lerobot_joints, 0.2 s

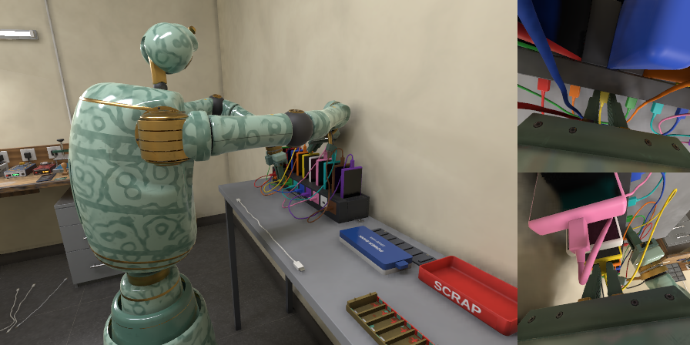R joints 99 -1 -82 40 -81 75 -79, 640 108 188, 1 73 -68, -100 0 -1, 11. L joints 113 41 -119 100 -116 73 -138, 554 218 51, 20 1 -98, 1 -100 0, 15. Torso joints 248. Base. Camera 62 -863 406, 33 91 -26, 94 -35 -4
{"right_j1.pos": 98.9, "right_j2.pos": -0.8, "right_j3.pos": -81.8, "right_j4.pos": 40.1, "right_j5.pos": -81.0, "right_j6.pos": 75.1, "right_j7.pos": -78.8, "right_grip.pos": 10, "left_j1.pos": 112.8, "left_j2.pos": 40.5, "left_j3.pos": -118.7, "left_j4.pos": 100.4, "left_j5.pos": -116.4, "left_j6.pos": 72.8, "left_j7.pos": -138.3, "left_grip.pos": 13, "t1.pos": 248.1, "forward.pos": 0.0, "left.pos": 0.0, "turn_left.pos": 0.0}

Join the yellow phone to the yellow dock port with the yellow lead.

{"right_j1.pos": 98.7, "right_j2.pos": -2.3, "right_j3.pos": -82.5, "right_j4.pos": 37.4, "right_j5.pos": -81.3, "right_j6.pos": 76.5, "right_j7.pos": -80.5, "right_grip.pos": 0, "left_j1.pos": 112.6, "left_j2.pos": 40.3, "left_j3.pos": -118.4, "left_j4.pos": 99.3, "left_j5.pos": -116.9, "left_j6.pos": 71.9, "left_j7.pos": -138.3, "left_grip.pos": 0, "t1.pos": 247.0, "forward.pos": 0.2, "left.pos": 0.0, "turn_left.pos": 0.0}
